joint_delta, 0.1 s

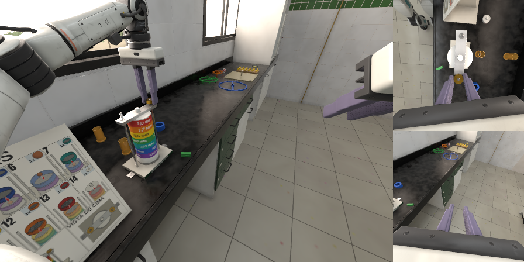R joints 128 41 -93 117 -98 77 68, 511 -103 1227, 73 16 -67, 21 -98 0, 30. L joints 116 43 -99 52 -80 109 -162, 549 411 1144, 0 -1 -100, -15 99 -1, 29. Torso joints 377. Base. Head 25 34. Camera 150 37 1364, 75 35 -57, 43 -90 0

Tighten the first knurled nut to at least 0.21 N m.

L501499499498500501487510 B500500500 E499500
